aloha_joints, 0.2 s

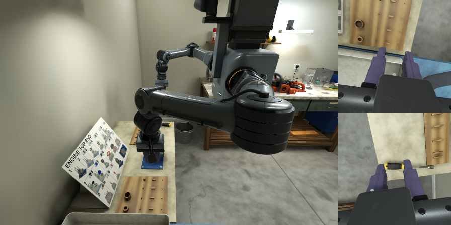R joints 109 73 -109 119 -76 15 46, 400 -323 303, 0 25 -97, 100 3 0, 30. L joints 118 72 -119 119 -72 16 47, 399 325 303, 0 -26 -97, -100 0 0, 30. Torso joints 721. Base. Camera 326 835 772, 1 -89 -46, -100 -2 0
[2.051, 1.262, -2.085, 2.083, -1.261, 0.281, 0.827, 0.32, 1.903, 1.270, -1.907, 2.078, -1.321, 0.255, 0.800, 0.32, 0.721, 0.000, 0.000, 0.000]

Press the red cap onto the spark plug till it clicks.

[2.047, 1.261, -2.087, 2.082, -1.257, 0.277, 0.826, 0.32, 1.882, 1.278, -1.890, 2.071, -1.325, 0.252, 0.809, 0.32, 0.724, 0.000, 0.000, 0.000]
